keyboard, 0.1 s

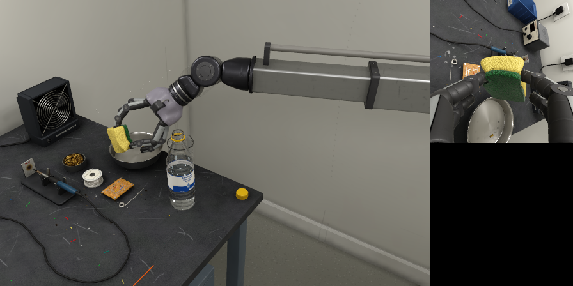R -205 582 877, -77 62 -12, -61 -67 43, 40, tips 18 -26 147, 18 30 148, -18 49 146, -18 -49 147. Camera 745, 0 57 82, 100 0 0

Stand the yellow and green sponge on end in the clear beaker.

> d11 r2 w7 k6 e5 x16
